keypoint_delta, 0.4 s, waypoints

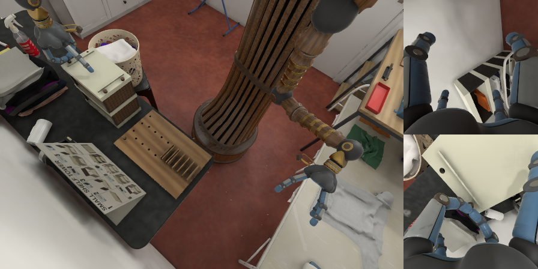R -559 749 727, 0 100 0, -48 0 -88, 0, tips 0 -10 161, 144 0 159, 0 9 160, -139 0 163. L 475 802 105, -56 57 -60, -3 71 71, 195, tips 0 110 179, 110 0 179, 0 -110 179, -110 0 179. Base. Camera 1803, 9 90 44, 99 -10 0

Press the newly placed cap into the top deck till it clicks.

R499508501503501503498501494t500498502i502500498m500503503r497500496 L500499499502500504499503501m500500500 B500500500
